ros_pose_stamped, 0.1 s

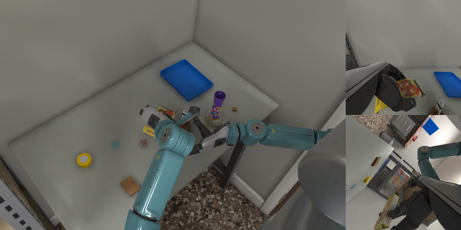R 492 -51 172, 94 34 0, -34 93 14, 96, tips 15 -33 110, 21 127 110, 4 127 111. L 566 -40 176, 26 -59 -76, -94 -35 -5, 51, tips 16 -13 124, 21 -79 125, 4 -79 125. Base. Camera 144 357 940, 42 -44 -79, -67 -74 6
right_pose: {position: {x: 0.4919, y: -0.0515, z: 0.1716}, orientation: {x: -0.073, y: 0.704, z: 0.171, w: 0.686}}
right_gripper: {position: 0.0960}
right_thumb: {thumb_x: 0.0149, thumb_y: -0.0332, thumb_z: 0.1099}
right_index: {index_x: 0.0214, index_y: 0.1270, index_z: 0.1098}
right_middle: {middle_x: 0.0041, middle_y: 0.1270, middle_z: 0.1113}
left_pose: {position: {x: 0.5664, y: -0.0398, z: 0.1763}, orientation: {x: 0.765, y: -0.544, z: 0.296, w: 0.178}}
left_gripper: {position: 0.0513}
left_thumb: {thumb_x: 0.0156, thumb_y: -0.0126, thumb_z: 0.1241}
left_index: {index_x: 0.0210, index_y: -0.0788, index_z: 0.1253}
left_middle: {middle_x: 0.0038, middle_y: -0.0789, middle_z: 0.1253}
base: {forward: 0.0000, left: 0.0000, turn_left: 0.000}

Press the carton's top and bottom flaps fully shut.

right_pose: {position: {x: 0.5164, y: -0.0438, z: 0.1717}, orientation: {x: -0.058, y: 0.702, z: 0.186, w: 0.685}}
right_thumb: {thumb_x: 0.0149, thumb_y: -0.0302, thumb_z: 0.1109}
right_index: {index_x: 0.0214, index_y: 0.1250, index_z: 0.1108}
right_middle: {middle_x: 0.0041, middle_y: 0.1260, middle_z: 0.1113}
left_pose: {position: {x: 0.5665, y: -0.0397, z: 0.1761}, orientation: {x: 0.765, y: -0.544, z: 0.296, w: 0.178}}
left_gripper: {position: 0.0365}
left_thumb: {thumb_x: 0.0175, thumb_y: -0.0428, thumb_z: 0.1173}
left_index: {index_x: 0.0202, index_y: -0.0597, index_z: 0.1218}
left_middle: {middle_x: 0.0041, middle_y: -0.0669, middle_z: 0.1223}
base: {forward: 0.0001, left: 0.0000, turn_left: 0.000}
